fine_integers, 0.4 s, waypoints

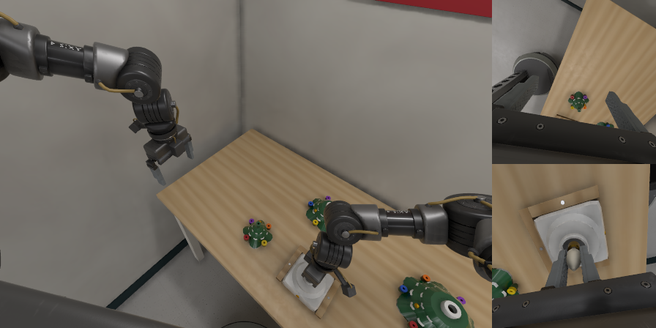R 363 -153 82, 0 0 -100, -83 56 0, 20. L 501 300 338, 0 0 -100, 94 -34 0, 110. Base. Camera 128 16 814, 66 13 -74, 19 -98 0
36264,-15280,8195,14704,-27745,50,2026,50077,30047,33755,25718,17997,-24,11000,0,0,0

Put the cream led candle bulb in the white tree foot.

36299,-15276,8042,450,-31399,24,1850,50110,29988,33757,25709,18049,-42,11000,-9,0,4
